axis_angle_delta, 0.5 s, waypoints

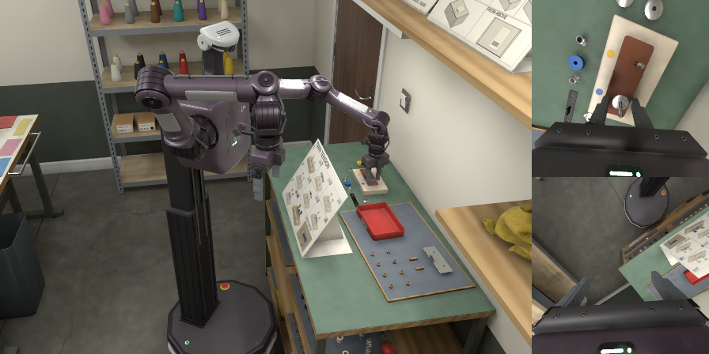R 396 -347 497, 0 0 -100, 0 100 0, 110. L 546 475 53, 0 0 -100, 71 71 0, 40. Base. Camera 830 -1355 1238, -33 77 -55, 92 39 -1

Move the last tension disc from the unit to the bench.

right position: 0.0 0.0 0.0; rotation: 0.29 -0.95 -0.10 0.1
left position: 0.0 0.0 0.4; rotation: 0.97 -0.23 0.05 0.1; gripper: 1.7
base: 0.0 0.0 0.0
